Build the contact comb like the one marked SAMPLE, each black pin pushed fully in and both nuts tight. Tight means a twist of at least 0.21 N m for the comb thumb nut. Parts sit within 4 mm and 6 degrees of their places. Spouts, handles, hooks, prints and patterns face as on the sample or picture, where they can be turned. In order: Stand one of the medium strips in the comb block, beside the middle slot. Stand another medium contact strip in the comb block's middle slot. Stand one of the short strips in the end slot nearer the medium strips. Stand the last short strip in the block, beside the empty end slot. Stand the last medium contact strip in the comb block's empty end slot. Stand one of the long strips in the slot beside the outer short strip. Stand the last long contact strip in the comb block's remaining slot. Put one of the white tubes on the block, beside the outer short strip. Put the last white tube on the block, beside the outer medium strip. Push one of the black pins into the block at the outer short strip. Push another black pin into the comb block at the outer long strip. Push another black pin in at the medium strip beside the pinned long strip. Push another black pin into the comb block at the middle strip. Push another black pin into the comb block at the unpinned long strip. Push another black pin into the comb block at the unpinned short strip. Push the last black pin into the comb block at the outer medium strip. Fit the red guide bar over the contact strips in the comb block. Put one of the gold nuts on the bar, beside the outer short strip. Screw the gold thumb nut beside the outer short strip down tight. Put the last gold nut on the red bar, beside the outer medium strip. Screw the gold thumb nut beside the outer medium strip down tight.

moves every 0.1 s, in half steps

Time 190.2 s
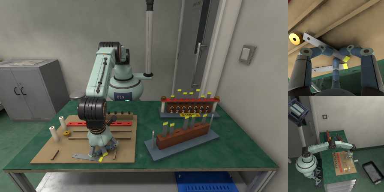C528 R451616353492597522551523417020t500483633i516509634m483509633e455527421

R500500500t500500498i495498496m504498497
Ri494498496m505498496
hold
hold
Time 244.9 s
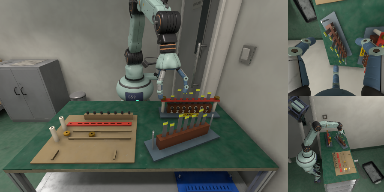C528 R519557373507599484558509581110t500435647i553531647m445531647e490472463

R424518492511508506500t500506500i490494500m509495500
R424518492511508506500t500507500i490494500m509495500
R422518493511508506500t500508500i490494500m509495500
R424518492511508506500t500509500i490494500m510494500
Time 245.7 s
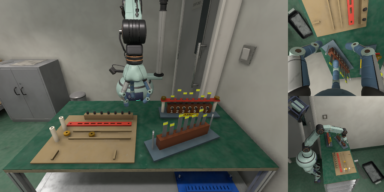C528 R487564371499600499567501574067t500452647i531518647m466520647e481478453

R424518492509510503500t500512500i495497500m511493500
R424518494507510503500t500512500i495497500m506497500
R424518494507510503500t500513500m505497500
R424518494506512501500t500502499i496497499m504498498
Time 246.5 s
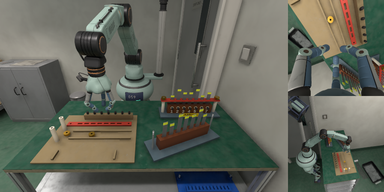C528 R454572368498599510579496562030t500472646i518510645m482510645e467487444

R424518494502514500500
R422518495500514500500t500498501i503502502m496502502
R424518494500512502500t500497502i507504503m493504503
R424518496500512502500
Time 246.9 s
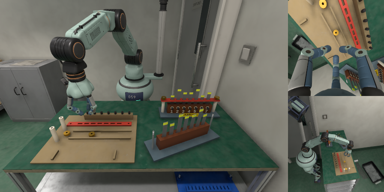C528 R434576367499599511585495552027t500476646i518510646m482510646e458494441

R424520496498514502500
R424522496496514503500
R426520496496512503500
R424520496496512503500
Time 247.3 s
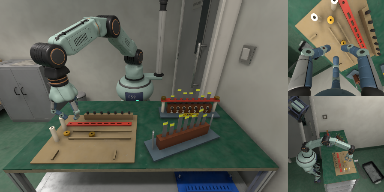C528 R418581366499600510590497543033t500475647i521512647m479512647e450500438

R424520496496512501500
R423520499494512501500
R425520498490512502500
R433522497490510500500
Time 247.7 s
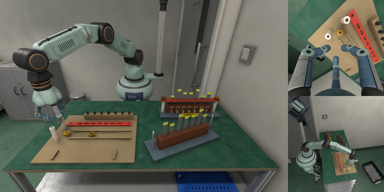C528 R401585365499600505594499535033t500475647i521512647m479512647e441507438

R445524497492508499500
R461530498494506499500
R480528499494504501500
R492518501
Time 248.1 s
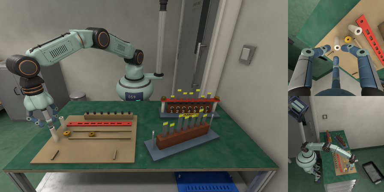C528 R392591365500600501595500530033t500475647i521512647m479512647e436512438

hold
hold
hold
R507512503
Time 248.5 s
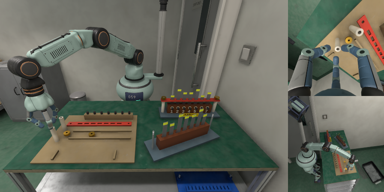C528 R392592365500600500595500530033t500475647i521512647m479512647e436512438

R511524504
R507528503
R502530502
R500522500
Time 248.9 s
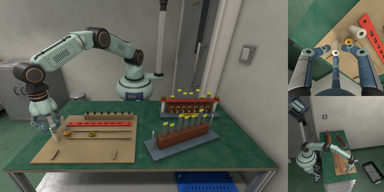C528 R393598366500600500595500530033t500475647i521512647m479512647e436512438

R500514500
hold
hold
Rt500506500i495497500m505497500
Rt500512500i489494500m511494500
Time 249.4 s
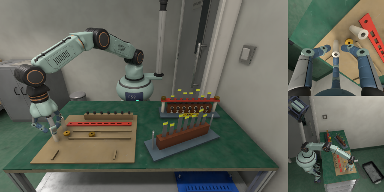C528 R393600366500600500595500530031t500476647i521512647m480512647e436513437

Rt500513500i489494500m511494500
Rt500503499i496498499m503498499
Rt500506496i492495495m508495495
R500502500t500511494i486492491m514491491
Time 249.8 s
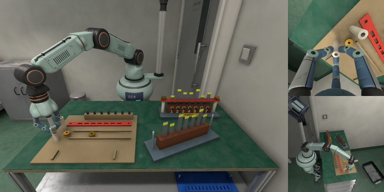C528 R393600366500600500595500530016t500484647i514508647m486508647e436513437

R500500500t500513493i484491490m517490490
R500492500m516491491
R500484500i485491491
R500474500t500512494
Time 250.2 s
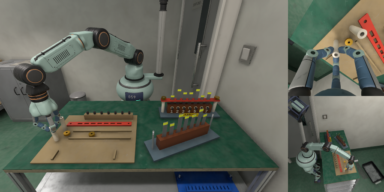C528 R393599366500600500595500530014t500485646i513508646m487508646e436512437

R500468500
R500478500
hold
hold
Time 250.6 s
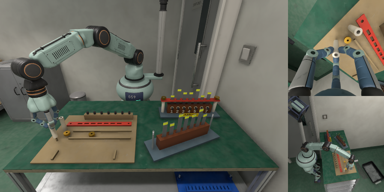C528 R393594366500600500595500530014t500485646i513508646m487508646e436511438

hold
R518486497502502498500
R539472491506504497500
R567470487508510499500
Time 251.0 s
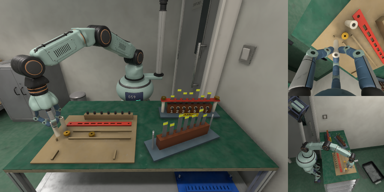C528 R399590365501600502596498528014t500485646i513508646m487508646e438510438

R588476483510514498500
R600476481510514496500
R604476481508514497500
R607476482508514499500i486490491
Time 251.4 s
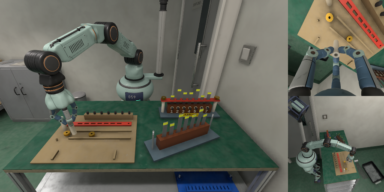C528 R421585361503600509599496517014t500485646i513508646m487508646e448506435

R605476483506514501500
R602474481504514501500
R602472479502514502500
R606472478500514502500
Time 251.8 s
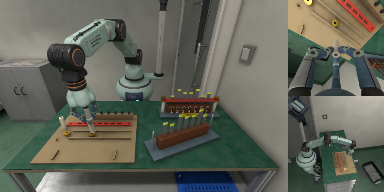C528 R444579356502599511600498506014t500485646i513507646m487508646e460504433

R604474479498514502500
R604474479496514501500
R606474476494514501500
R604476479494514501500
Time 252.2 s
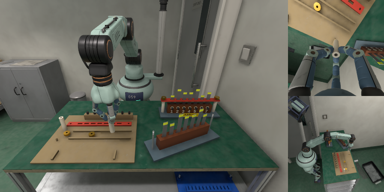C528 R467573352501600508600500495014t500485646i513507646m487508646e471502433

R606478480492514501500m515490490
R607478482492516501500
R607478486492516501500
R606480490492516499500
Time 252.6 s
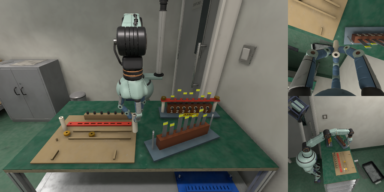C528 R491568348500600502599501483013t500485646i513507646m488507646e482501433

R607480494491516497500
R606484501493516497500
R608486504493516497500
R609486510495516497500m514490491
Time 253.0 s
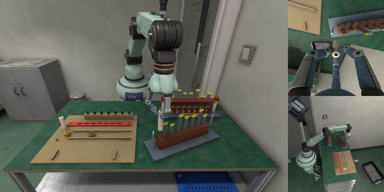C528 R515565348501600496596498471013t500485646i513507646m488507646e493501435

R606488515495514497500
R605494521497514496500
R606496527497516496500
R603498532499516496500
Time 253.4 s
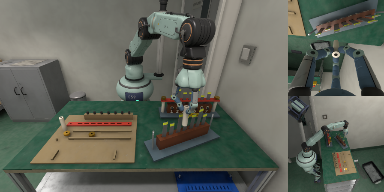C528 R535564352502600494592496461013t500485646i513507646m487507646e504501437

R602500538501514496500
R601504544501514496500
R597504549502514498500
R592502556504514499500
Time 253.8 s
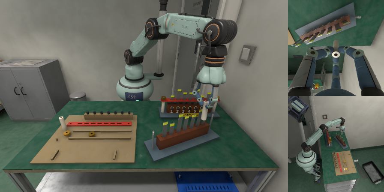C528 R560564364503600495586495450013t500485646i513507646m487507646e514502441

R587502562506514499500
R580500566506514501500
R570502565505514503500
R552514554505512503500
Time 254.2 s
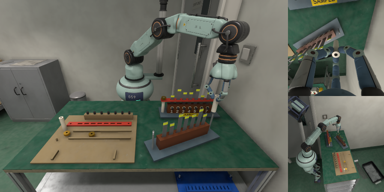C528 R577565378501600498581498441013t500485646i513507646m487507646e523501447

R535520539504508501500
R517514519
R503504506
hold
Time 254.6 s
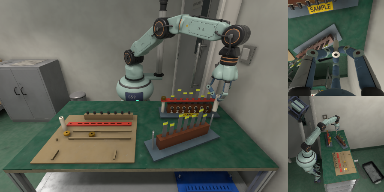C528 R580568382500600500579500439013t500485646i513507646m487507646e525501449

hold
R502506500502500502500
R502514500
R500518500
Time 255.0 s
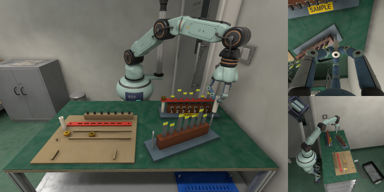C528 R580570382500600501579501439013t500485646i513507646m487507646e526502449

R498514500
R500512500
R500510498
R500510500
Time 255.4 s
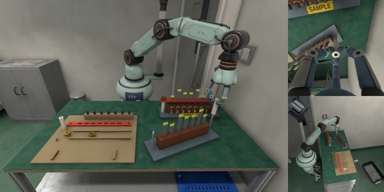C528 R580572382500600501579501439013t500485646i513507646m487507646e526503448

R500510500
R500512500
R500516500
R500510500
